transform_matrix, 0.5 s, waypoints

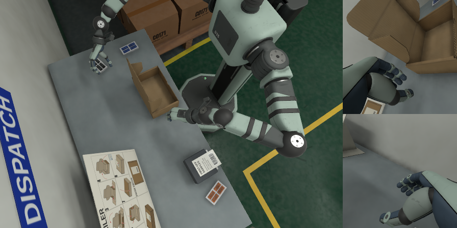R 649 -198 117, -9 61 -79, 98 20 4, 58, tips 13 4 105, 18 75 106, 3 75 106, -11 76 102. L 447 187 133, 10 -10 -99, -74 66 -14, 19, tips 12 -23 105, 17 -55 106, 4 -55 105, -11 -56 102. Base. Camera 600 400 977, -16 -26 -95, -89 45 3
right matrix: -0.188 0.978 -0.091 0.649 0.769 0.205 0.606 -0.198 0.611 0.044 -0.790 0.117; gripper: 0.058; thumb: 0.013 0.004 0.105; index: 0.018 0.075 0.106; middle: 0.003 0.075 0.106; ring: -0.011 0.076 0.102
left matrix: -0.663 -0.742 0.100 0.447 -0.749 0.656 -0.095 0.187 0.005 -0.138 -0.990 0.133; gripper: 0.019; thumb: 0.012 -0.023 0.105; index: 0.017 -0.055 0.106; middle: 0.004 -0.055 0.105; ring: -0.011 -0.056 0.102
base: 0.000 0.000 0.000

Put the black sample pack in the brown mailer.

right matrix: -0.190 0.978 -0.087 0.645 0.767 0.203 0.609 -0.203 0.613 0.049 -0.788 0.119; gripper: 0.059; ring: -0.011 0.075 0.102
left matrix: -0.663 -0.741 0.110 0.442 -0.749 0.656 -0.091 0.182 -0.005 -0.142 -0.990 0.136; thumb: 0.013 -0.023 0.105; index: 0.017 -0.055 0.105
base: 0.000 0.000 0.001
